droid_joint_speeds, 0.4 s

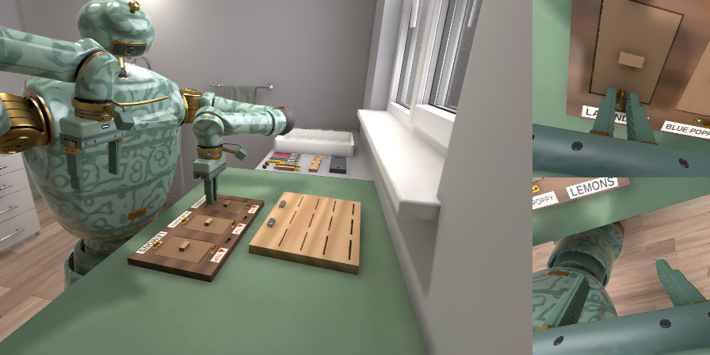R joints 149 45 -103 140 160 -100 100, 323 -168 169, -15 -5 -99, 33 -95 0, 84. L joints 101 36 -87 141 122 -115 162, 361 112 32, 0 -1 -100, 33 -95 1, 14. Torso joints 144. Base. Camera 926 -443 377, -53 78 -34, 82 57 2

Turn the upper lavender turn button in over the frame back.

[0.00, 0.00, 0.00, 0.00, 0.00, 0.00, 0.00, 0.24, -0.06, 0.10, 0.25, -0.13, 0.25, -0.25, -1.03, 0.84, 0.000, 0.000, 0.000, 0.000]
